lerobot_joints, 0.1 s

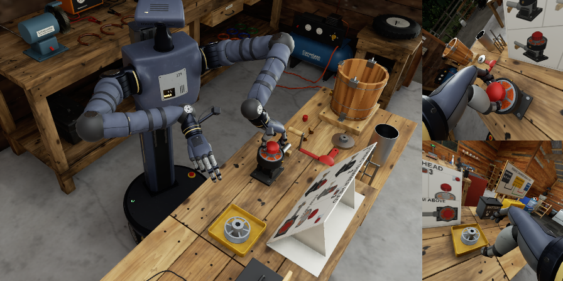R joints 104 35 -101 123 35 -89 118, 569 -93 1051, 48 14 -86, 83 -37 41, 75, tips 15 2 124, 24 91 126, 6 92 126, -10 40 66, -21 39 60. L joints 120 24 -122 98 -87 100 -37, 533 196 1001, 0 0 -100, -17 -99 0, 45, tips 14 -16 124, 24 -76 125, 6 -76 125, -10 -42 56, -22 -42 51. Torso joints 651. Base. Camera 1268 -581 1971, -61 41 -67, 54 84 3
{"right_j1.pos": 104.2, "right_j2.pos": 35.2, "right_j3.pos": -101.3, "right_j4.pos": 123.0, "right_j5.pos": 34.8, "right_j6.pos": -89.0, "right_j7.pos": 118.3, "right_grip.pos": 78, "right_thumb_x.pos": 14.8, "right_thumb_y.pos": 1.8, "right_thumb_z.pos": 124.3, "right_index_x.pos": 24.0, "right_index_y.pos": 91.1, "right_index_z.pos": 125.5, "right_middle_x.pos": 5.8, "right_middle_y.pos": 92.0, "right_middle_z.pos": 125.6, "right_ring_x.pos": -9.9, "right_ring_y.pos": 40.1, "right_ring_z.pos": 66.1, "right_little_x.pos": -21.0, "right_little_y.pos": 38.9, "right_little_z.pos": 59.6, "left_j1.pos": 119.5, "left_j2.pos": 24.5, "left_j3.pos": -121.7, "left_j4.pos": 97.6, "left_j5.pos": -86.6, "left_j6.pos": 99.5, "left_j7.pos": -36.8, "left_grip.pos": 47, "left_thumb_x.pos": 14.5, "left_thumb_y.pos": -16.2, "left_thumb_z.pos": 124.2, "left_index_x.pos": 23.7, "left_index_y.pos": -76.3, "left_index_z.pos": 125.3, "left_middle_x.pos": 6.0, "left_middle_y.pos": -76.2, "left_middle_z.pos": 125.3, "left_ring_x.pos": -10.0, "left_ring_y.pos": -41.7, "left_ring_z.pos": 56.4, "left_little_x.pos": -21.9, "left_little_y.pos": -41.6, "left_little_z.pos": 51.2, "t1.pos": 650.9, "forward.pos": 0.0, "left.pos": 0.0, "turn_left.pos": 0.0}

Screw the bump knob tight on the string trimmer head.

{"right_j1.pos": 104.2, "right_j2.pos": 35.1, "right_j3.pos": -101.3, "right_j4.pos": 122.9, "right_j5.pos": 34.7, "right_j6.pos": -89.0, "right_j7.pos": 118.3, "right_grip.pos": 78, "right_thumb_x.pos": 14.9, "right_thumb_y.pos": 1.9, "right_thumb_z.pos": 124.4, "right_index_x.pos": 23.9, "right_index_y.pos": 91.3, "right_index_z.pos": 125.5, "right_middle_x.pos": 5.8, "right_middle_y.pos": 91.9, "right_middle_z.pos": 125.6, "right_ring_x.pos": -10.0, "right_ring_y.pos": 40.4, "right_ring_z.pos": 65.5, "right_little_x.pos": -20.8, "right_little_y.pos": 38.8, "right_little_z.pos": 59.6, "left_j1.pos": 121.8, "left_j2.pos": 31.3, "left_j3.pos": -121.6, "left_j4.pos": 108.7, "left_j5.pos": -99.3, "left_j6.pos": 89.9, "left_j7.pos": -55.3, "left_grip.pos": 31, "left_thumb_x.pos": 15.9, "left_thumb_y.pos": -31.0, "left_thumb_z.pos": 122.2, "left_index_x.pos": 22.9, "left_index_y.pos": -69.1, "left_index_z.pos": 124.2, "left_middle_x.pos": 6.7, "left_middle_y.pos": -69.6, "left_middle_z.pos": 123.3, "left_ring_x.pos": -10.0, "left_ring_y.pos": -42.6, "left_ring_z.pos": 55.9, "left_little_x.pos": -21.4, "left_little_y.pos": -41.2, "left_little_z.pos": 51.3, "t1.pos": 650.9, "forward.pos": 0.1, "left.pos": 0.0, "turn_left.pos": 0.0}
